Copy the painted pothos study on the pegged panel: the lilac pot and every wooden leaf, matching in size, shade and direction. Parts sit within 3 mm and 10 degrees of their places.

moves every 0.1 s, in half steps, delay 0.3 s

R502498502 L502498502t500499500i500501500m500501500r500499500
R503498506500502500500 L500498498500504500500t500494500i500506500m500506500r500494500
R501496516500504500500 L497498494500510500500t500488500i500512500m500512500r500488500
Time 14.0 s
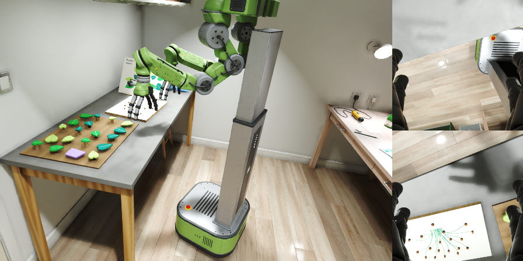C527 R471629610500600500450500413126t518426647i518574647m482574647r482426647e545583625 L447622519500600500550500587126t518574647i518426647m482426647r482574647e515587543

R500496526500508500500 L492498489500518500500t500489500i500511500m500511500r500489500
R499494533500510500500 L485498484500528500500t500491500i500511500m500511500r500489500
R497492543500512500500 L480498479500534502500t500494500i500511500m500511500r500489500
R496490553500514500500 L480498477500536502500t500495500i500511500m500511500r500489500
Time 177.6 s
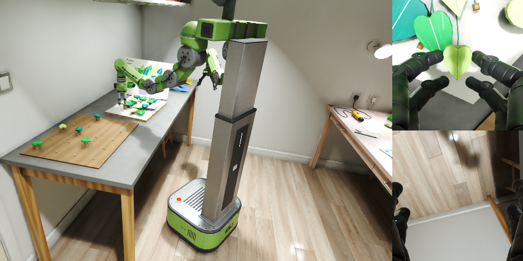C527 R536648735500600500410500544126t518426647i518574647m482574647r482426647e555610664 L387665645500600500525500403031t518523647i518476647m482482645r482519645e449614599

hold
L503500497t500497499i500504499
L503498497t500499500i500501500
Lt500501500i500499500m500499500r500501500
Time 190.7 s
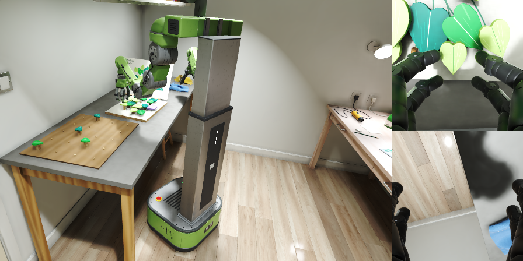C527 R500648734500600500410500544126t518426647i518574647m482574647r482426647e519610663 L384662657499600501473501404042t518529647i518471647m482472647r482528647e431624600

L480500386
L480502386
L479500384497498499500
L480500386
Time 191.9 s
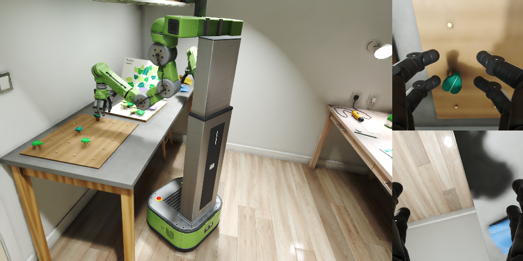C527 R500648733500600500410500544126t518426647i518574647m482574647r482426647e519610663 L372660587500600502476502403043t518530647i518470647m482470646r482530647e441626567

L490500385496498499500
L490500385
L490500385
L492500384
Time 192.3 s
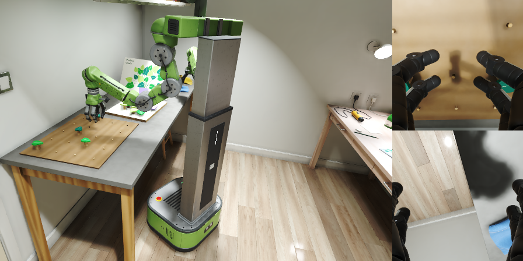C527 R500648733500600500410500544126t518426647i518574647m482574647r482426647e519610663 L370660563500600501476501403043t518530647i518470647m482470646r482530647e442625561

L494502386498498501500
L494504392
L496508404t500499500i500501500m500501500r500499500
L497512431t500496499i500506498m500505499r500495499
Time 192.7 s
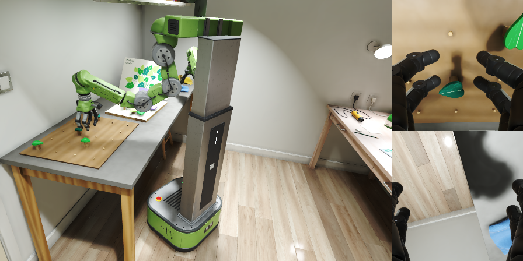C527 R500648733500600500410500544126t518426647i518574647m482574647r482426647e519610663 L368661539500600501477501403043t518530647i518470647m482470646r482530647e439623555

L499514460t500499500i500501500m500501500r500499500
L500510483
Lm500499501
hold
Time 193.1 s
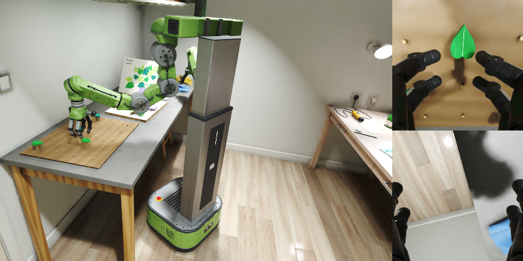C527 R500648733500600500410500544126t518426647i518574647m482574647r482426647e519610663 L367663524500600501477501403038t518527646i518473646m482473646r482527646e436624550

hold
hold
hold
hold
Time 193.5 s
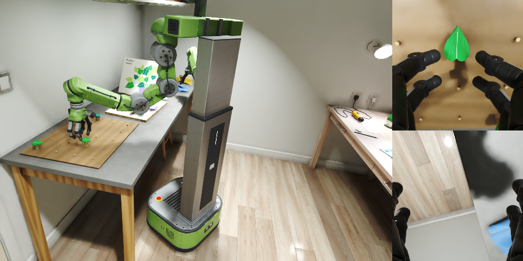C527 R500648733500600500410500544126t518426647i518574647m482574647r482426647e519610663 L367664524500600500478500403041t518528647i518472647m482471647r482528647e436624550

L503498501
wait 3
L502506499
L501514502500502500500
L501520502
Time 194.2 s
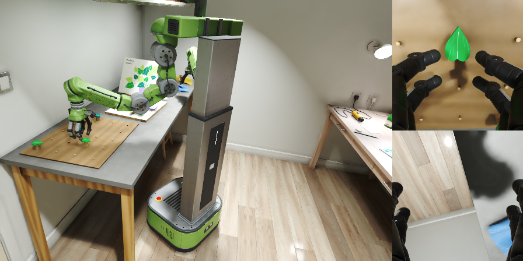C527 R500648733500600500410500544126t518426647i518574647m482574647r482426647e519610663 L367664524500600500478500403041t518528647i518472647m482472647r482528647e436624550

L502522499t500497500i500503500m500503500r500497500
L502518499t500495500i500506500m500505500r500495500
L502510499t500495500m500505500r500495500
Lt500499500i500502500m500502500r500499500
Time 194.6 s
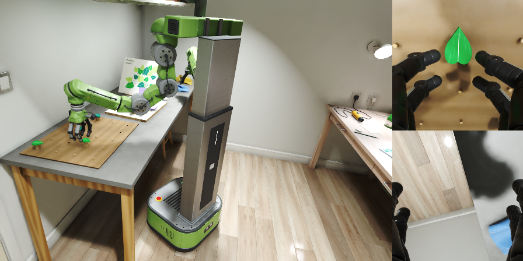C527 R500648733500600500410500544126t518426647i518574647m482574647r482426647e519610663 L367668524500600500477500403040t518528647i518472647m482472647r482528647e436626550

L502500499t500496499i500505499m500505499r500496499
Li500506498
Lt500495499i500506498m500505499r500495499
Li500506498
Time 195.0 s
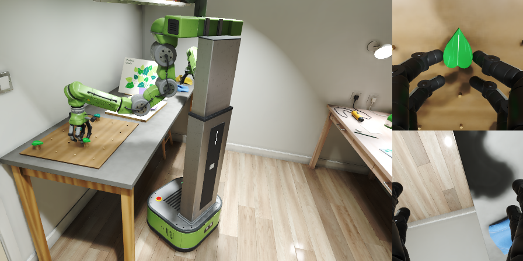C527 R500648733500600500410500544126t518426647i518574647m482574647r482426647e519610663 L367669524500600500477500403033t518524647i518476647m482477647r482524646e437627550

L502498499
L502492499
L502480499500502500500
L501458504500504500500
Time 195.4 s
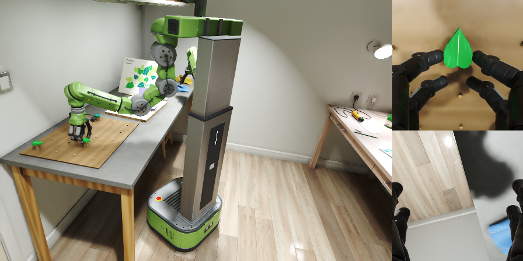C527 R500648733500600500410500544126t518426647i518574647m482574647r482426647e519610663 L367669524500600500477500403031t518524647i518476646m482481646r482519646e437627550

L499440511500508500500
L499438528500518500500
L498448543502528499500
L499464551502534499500
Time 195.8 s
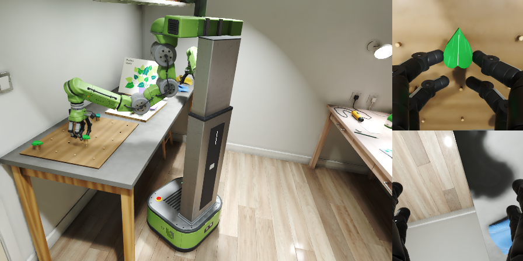C527 R500648733500600500410500544126t518426647i518574647m482574647r482426647e519610663 L367661525500600500474500404031t518524647i518476646m482482646r482519645e436623550

L499480551500536500500
L501492534500524500500
Le511456507
Le509458501
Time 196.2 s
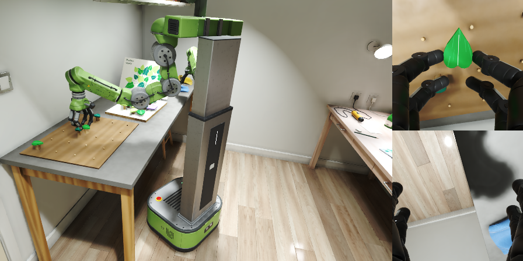C527 R500648733500600500410500544126t518426647i518574647m482574647r482426647e519610663 L366653535500600500452500412031t518524647i518476646m482482646r482519645e436617553

hold
L501498502500502500500
L501498523500514500500
L503498546500530500500
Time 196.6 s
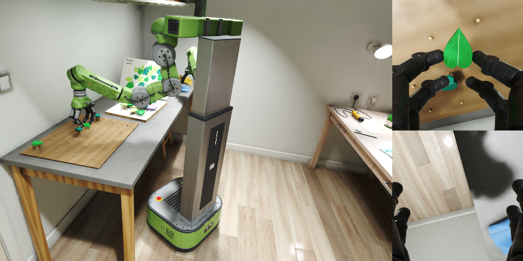C527 R500648733500600500410500544126t518426647i518574647m482574647r482426647e519610663 L366653537500600500449500414031t518524647i518476646m482482646r482519645e437617554

L502498556500538500500
L502498556500538500500
L502500556502536499500
L504500556502536499500
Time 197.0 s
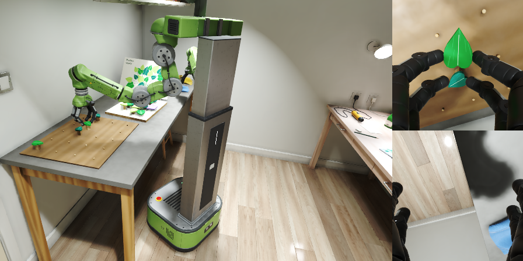C527 R500648733500600500410500544126t518426647i518574647m482574647r482426647e519610663 L366653545500600500434500425031t518524647i518476646m482482646r482519645e438616556

L507500557500538500500
L507498557500538500500
L507498557502538499500
L509498556502538499500
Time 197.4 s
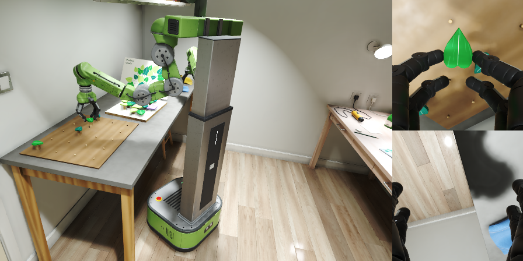C527 R500648733500600500410500544126t518426647i518574647m482574647r482426647e519610663 L367653557500600500416500446031t518524647i518476646m482482646r482519645e439615559

L510500554503538501500
L510500554501538502500
L511498556500538500500
L513498555502536499500
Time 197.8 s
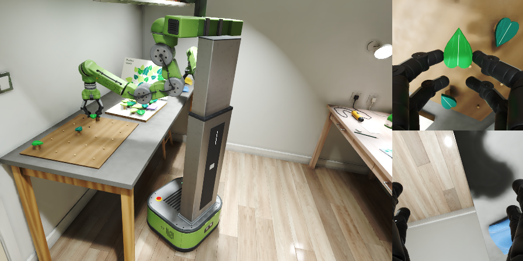C527 R500648733500600500410500544126t518426647i518574647m482574647r482426647e519610663 L368653569500600500404500471031t518524647i518476646m482482646r482519645e441615562

L514498554502536499500
L516500554500538500500
L516500554500538500500
L516498554502538499500
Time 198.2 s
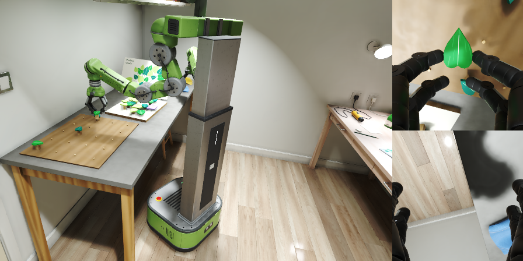C527 R500648733500600500410500544126t518426647i518574647m482574647r482426647e519610663 L370653581500600500400500499031t518524647i518476646m482482646r482519645e442614565

L518498553502538499500
L518498553503538501500
L520500552503538501500
L522498552500538500500
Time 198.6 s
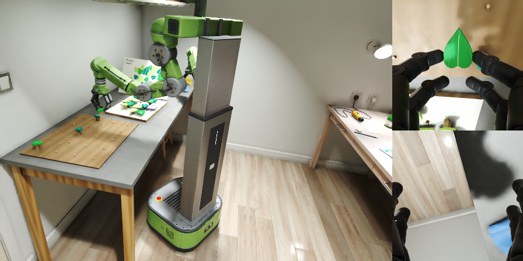C527 R500648734500600500410500544126t518426647i518574647m482574647r482426647e519610663 L374653593500600500404500527031t518524647i518476646m482482646r482519645e443613568

L524498551500536500500
L522498552502536499500
L524500551502538499500
L526498550502538499500
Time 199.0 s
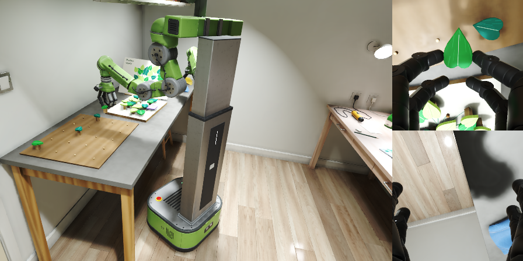C527 R500648734500600500410500544126t518426647i518574647m482574647r482426647e519610663 L378653605500600499415500552031t518524647i518476646m482482646r482519645e444612571

L528498550502538499500
L527500548500538500500e505488513
L529500547500538500500e503492514
L529498547502538499500
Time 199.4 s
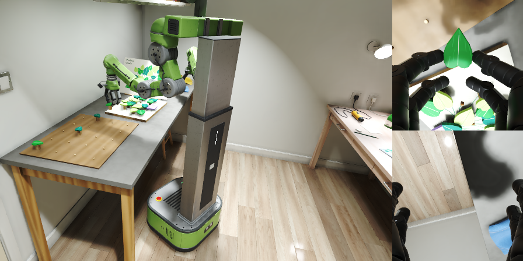C527 R500648734500600500410500544126t518426647i518574647m482574647r482426647e519610663 L383653616500600500433500574031t518524647i518476646m482482646r482519645e444611574

L531498546503536501500
L531498546503536501500
L533500546502538499500
L532498544500538500500
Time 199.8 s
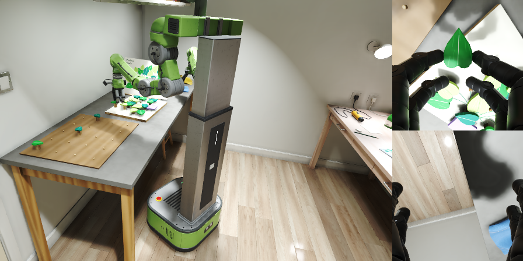C527 R500648734500600500410500544126t518426647i518574647m482574647r482426647e519610663 L389653626500600500456500590031t518524647i518476646m482482646r482519645e445610577

L532498544500538500500
L535498545502538499500
L537498545502538499500
L536498543502536499500
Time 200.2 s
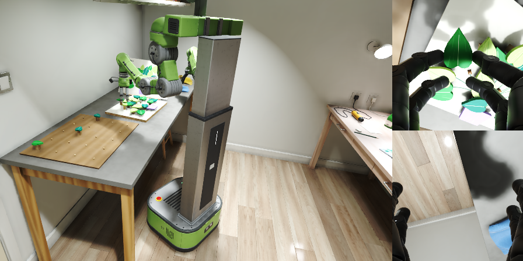C527 R500648734500600500410500544126t518426647i518574647m482574647r482426647e519610663 L396653637500600499483501598031t518524647i518476646m482482646r482519645e445609580

L536500543500536500500
L536500543500538500500
L537498540502538499500
L537498540502538499500
